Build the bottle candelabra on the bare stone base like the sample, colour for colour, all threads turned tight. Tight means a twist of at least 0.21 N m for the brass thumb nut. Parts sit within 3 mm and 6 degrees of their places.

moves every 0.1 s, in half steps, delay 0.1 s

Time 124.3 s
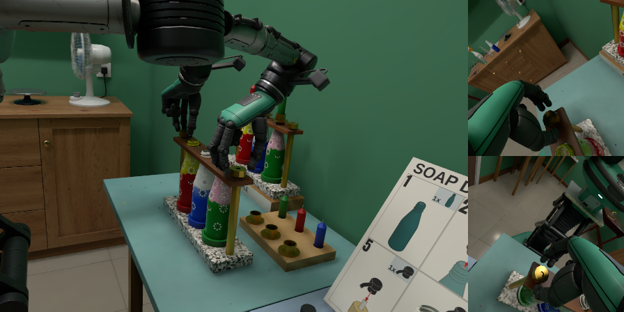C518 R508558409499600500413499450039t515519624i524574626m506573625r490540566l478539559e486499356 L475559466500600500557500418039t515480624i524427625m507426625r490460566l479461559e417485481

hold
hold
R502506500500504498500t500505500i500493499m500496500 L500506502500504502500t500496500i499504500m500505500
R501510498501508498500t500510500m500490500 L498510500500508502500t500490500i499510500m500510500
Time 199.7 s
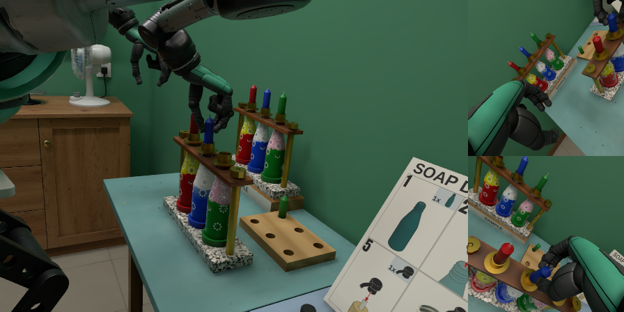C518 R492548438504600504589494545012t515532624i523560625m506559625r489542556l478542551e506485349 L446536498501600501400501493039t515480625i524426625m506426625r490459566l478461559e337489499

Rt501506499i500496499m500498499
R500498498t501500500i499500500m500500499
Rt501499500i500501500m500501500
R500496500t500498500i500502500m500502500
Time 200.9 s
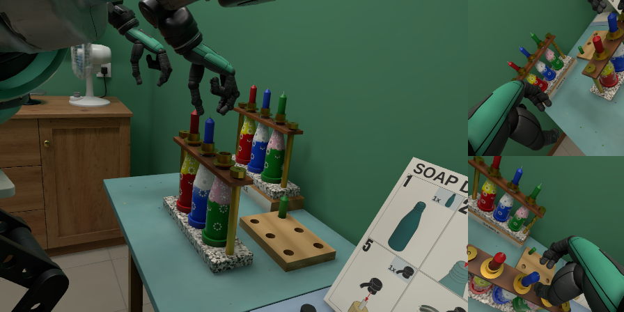C518 R493535438504600504589494545032t515523624i523570625m506571625r490540562l478539557e505482347 L446536498501600501400501493039t515480625i524426625m506426625r490459566l478461559e337489499

R550488519498500500500e498496500
R563506523r500500502l501500502e502508501
R577524528499500502500r500500501e505516505
R586538532e507522511
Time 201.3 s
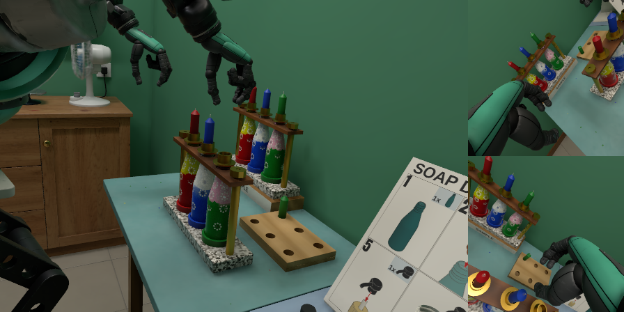C518 R504534443503600503589496546033t515523624i523570625m506571625r490540566l479539559e505482347 L446536498501600501400501493039t515480625i524426625m506426625r490459566l478461559e337489499

R591550533e506522517
R588558532500500500500
R581562529
R573566527499500502500
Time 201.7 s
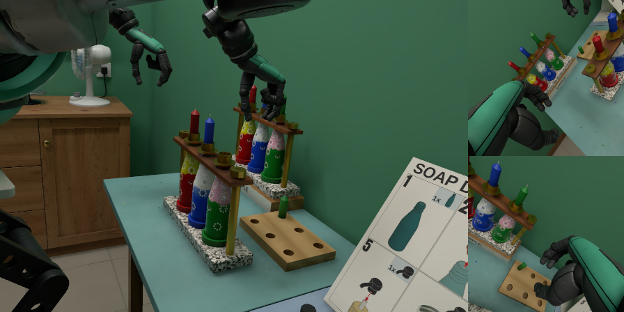C518 R523545449502600502589497545033t515523624i523570625m506571625r490540566l479539560e506488352 L446536498501600501400501493039t515480625i524426625m506426625r490459566l478461559e337489499

R563572522
R554574520e503530528
R545580516e501530531
R534584514500500500500e500532533
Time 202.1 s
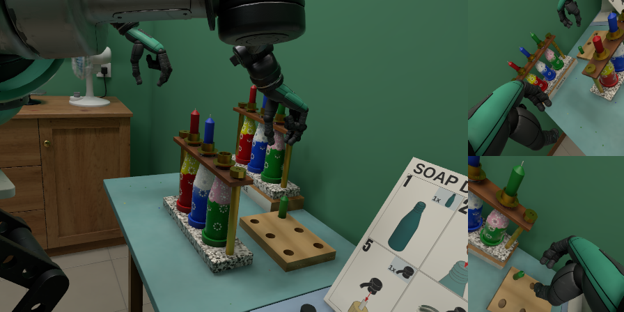C518 R535560453501600501589499546033t515523624i523570625m506571625r490540566l479539560e507494358 L446536498501600501400501493039t515480625i524426625m506426625r490459566l478461559e337489499

R525588510e499536529
R518586506500500500500e498538527
R509572504500500500500
R504554501
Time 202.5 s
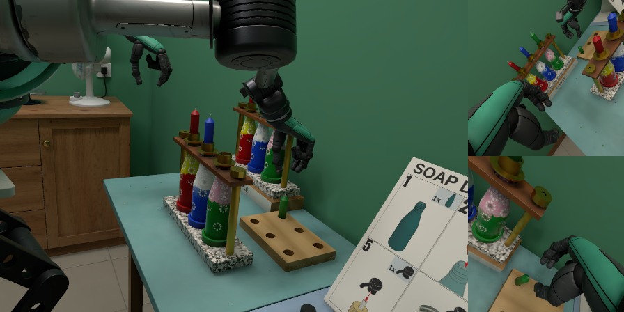C518 R541577455500600500589500546033t515523624i523570625m506571625r490540566l479539560e506501364 L446536498501600501400501493039t515480625i524426625m506426625r490459566l478461559e337489499

R500530502
hold
hold
hold
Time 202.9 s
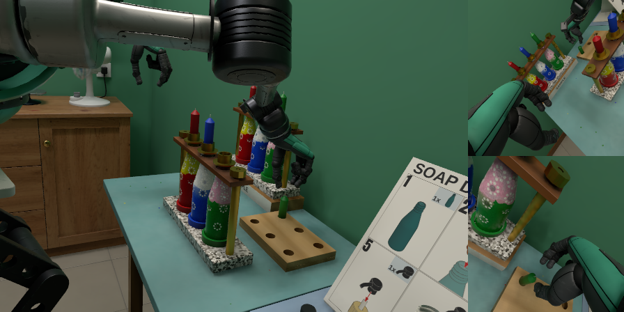C518 R541583456500600500589500546033t515523624i523570625m506571625r490540566l479539560e506503365 L446536498501600501400501493039t515480625i524426625m506426625r490459566l478461559e337489499

R500518498
R500540500
R500554500
R500554500
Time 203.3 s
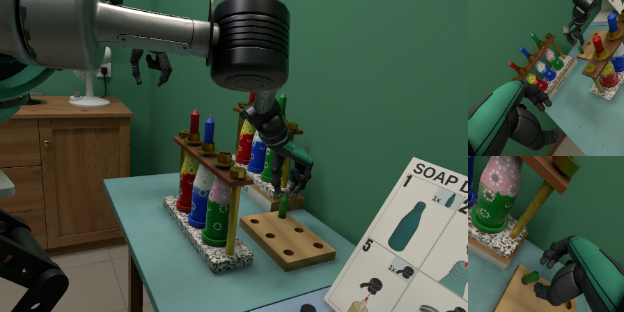C518 R541588455500600500589500546033t515523624i523570625m506571625r490540566l479539560e506505366 L446536498501600501400501493039t515480625i524426625m506426625r490459566l478461559e337489499

R500544500e496516516
R500530500
R498512500
R500504498
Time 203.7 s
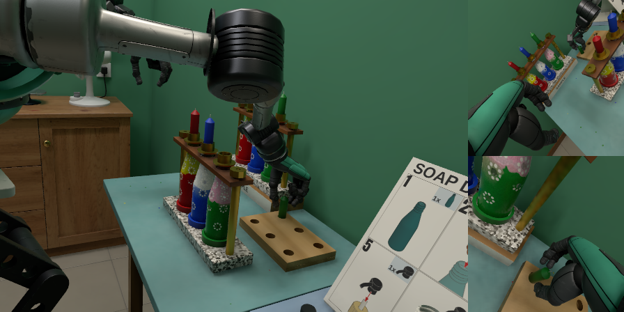C518 R541597456500600500589500546033t515523624i523570625m506571625r490540566l479539560e505509368 L446536498501600501400501493039t515480625i524426625m506426625r490459566l478461559e337489499

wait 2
Rt500502500i500498500m500498500
Rt500508500i500492500m500492500
Rt500511500i500488500m500489500
Rt500508500i500492500m500492500
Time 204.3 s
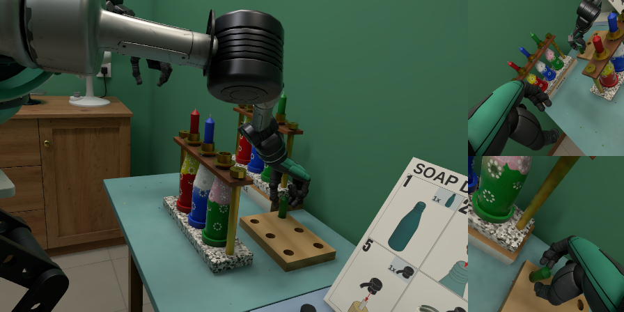C518 R541597455500600500589500546024t515527624i524566625m506566625r490540566l479539560e505509368 L446536498501600501400501493039t515480625i524426625m506426625r490459566l478461559e337489499

Rt500504499i500498499m500499499l500500499
Rt501508497i499497498m500498498r500500497l500500498
R500496500t501511496i499495498m500496498l501500497
R500486500t501510497r500500497
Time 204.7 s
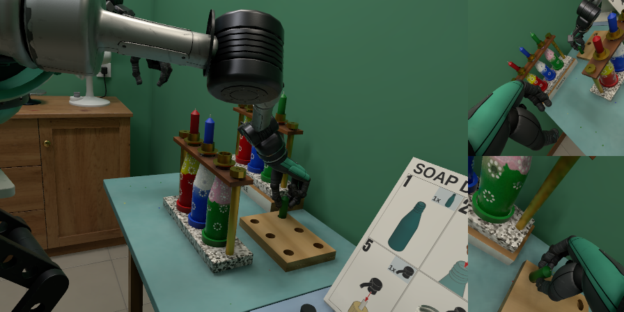C518 R541597455500600500589500546014t515533623i524562625m506562624r490540564l479539558e505509368 L446536498501600501400501493039t515480625i524426625m506426625r490459566l478461559e337489499

R500470500r500500497l501501497
R497452497500502500500t500504499i499496499m500498499r500500497
R489438490r500500497l500500498
R476424477500506502500r500500497l500500498
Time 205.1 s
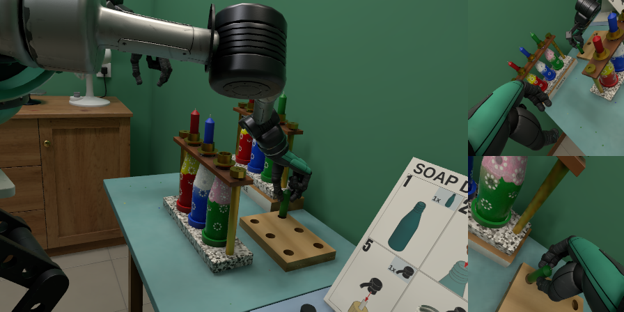C518 R540589455501600500589499545014t515533623i523562625m506561624r490540561l479540555e506505365 L446536498501600501400501493039t515480625i524426625m506426625r490459566l478461559e337489499

R463414466500508502500t501507498i500495498m500497499l500500498e508454451
R455412458498510500500t501508498r500501497l500501498e505454447
R449416453498510500500t501509498i499494499m500496499l500501498e502460450
R447418451498510500500t501510498e499462447
